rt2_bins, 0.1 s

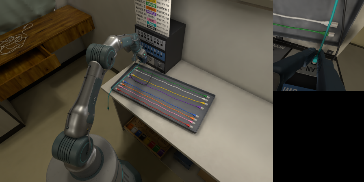R 761 307 810, 36 1 -93, -3 100 0, 10. Base. Camera 61 -424 1681, 40 50 -77, 70 -71 -9

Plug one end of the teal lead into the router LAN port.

0 129 128 128 128 128 128 255 128 128 128
